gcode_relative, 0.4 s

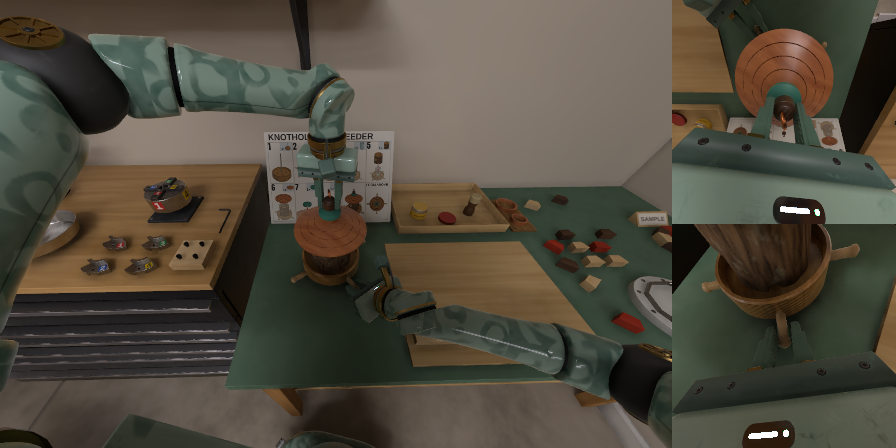R 458 23 30, 53 55 -64, 73 -69 1, 20. L 533 103 240, 1 -1 -100, 2 100 -1, 27. Base. Camera 149 15 553, 71 13 -70, 18 -98 0

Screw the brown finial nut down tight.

T2 G91 G1 X0.0 Y0.0 Z0.0 A0.0 B0.0 C3.0 S40.1
